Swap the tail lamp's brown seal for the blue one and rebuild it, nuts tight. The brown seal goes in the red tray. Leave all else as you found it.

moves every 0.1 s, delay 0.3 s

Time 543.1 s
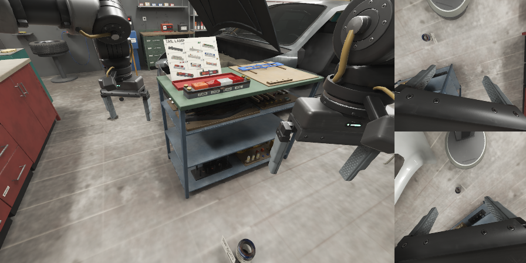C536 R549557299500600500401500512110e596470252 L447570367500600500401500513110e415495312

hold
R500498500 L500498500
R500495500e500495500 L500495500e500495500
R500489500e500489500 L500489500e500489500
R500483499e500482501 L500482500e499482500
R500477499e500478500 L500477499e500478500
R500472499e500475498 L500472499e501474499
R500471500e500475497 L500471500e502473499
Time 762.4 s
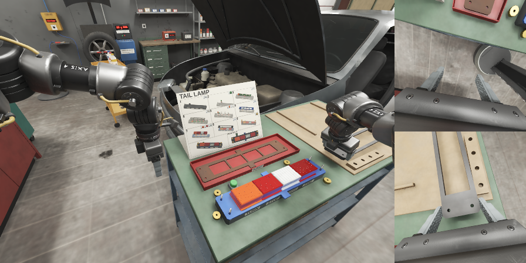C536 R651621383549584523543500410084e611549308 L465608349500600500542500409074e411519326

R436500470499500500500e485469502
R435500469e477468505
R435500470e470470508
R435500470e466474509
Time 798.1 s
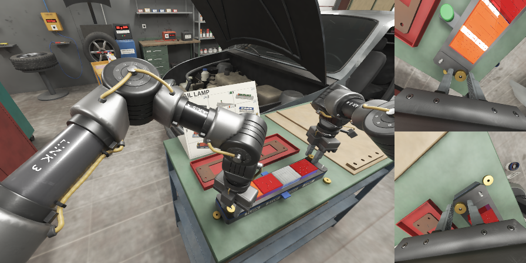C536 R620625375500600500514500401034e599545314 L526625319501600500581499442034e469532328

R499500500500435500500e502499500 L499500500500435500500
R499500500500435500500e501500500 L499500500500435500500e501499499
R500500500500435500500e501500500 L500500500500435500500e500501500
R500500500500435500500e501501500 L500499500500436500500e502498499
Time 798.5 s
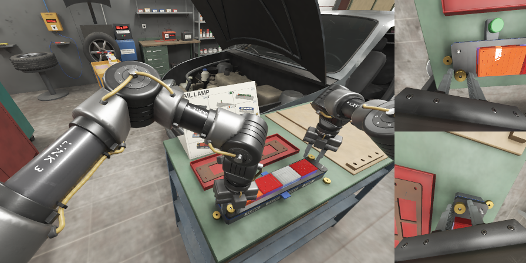C536 R620625375500600500589500454034e599545314 L526625319500600500595500532034e470533328

R500500499500435500500e501500500 L500500500500435500500e501499499
R500500500500435500500e499501500 L500500499500434500500
R500500500500435500500e500501500 L500500500500434500500e500500500
R500499500500434500500 L500500500500434500500e499502501
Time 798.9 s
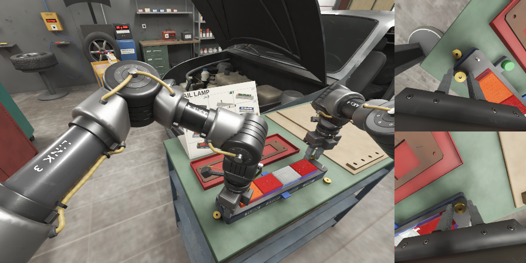C536 R620625375500600500597500526034e600545314 L526625319500600500549500587034e470533328

R500499499500447500500 L500500500500448500500
R500499499500470500500 L500500499500470500500
hold
hold
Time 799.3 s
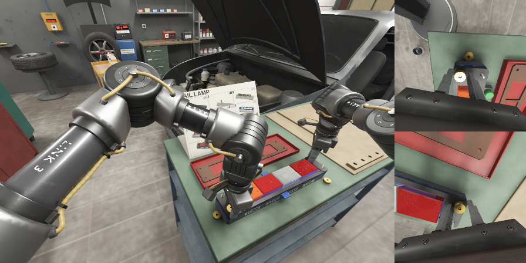C536 R620625375500600500545500589034e600544313 L526625319500600500466500594034e470533328

hold
R500500500500500500500
hold
R500500499500500500466 L500500499500500500466
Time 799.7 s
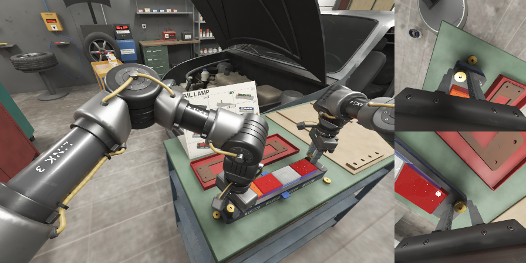C536 R620625375500600500520500598034e601542313 L526625319500600500443500582034e470534328

hold
hold
hold
hold
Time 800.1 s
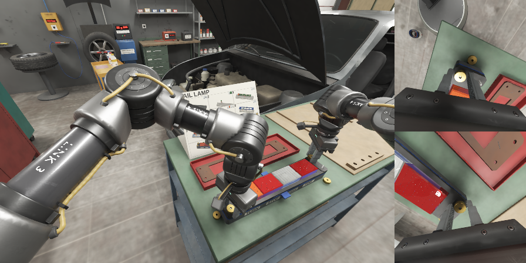C536 R620625375500600500520500598024e601542313 L526625319500600500443500582034e470534328

hold
R500500500500513500500e495507502 L500500500500513500500
R500500500500535500500 L500500500500535500500
R500500501500554500500 L500500500500554500500e503486495
R500500501500563500500 L500500500500563500500
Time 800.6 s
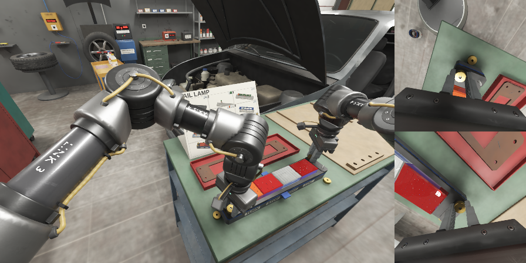C536 R620625375500600500520500598023e601542313 L526625319500600500443500582023e470534328

R500500501500566500500e487515506 L500500500500565500500
R500500501500565500500e493507503 L500500500500565500500
R500500501500565500500e498502502 L500500500500565500500
R501500501500566500500e500500501 L500500499500566500500
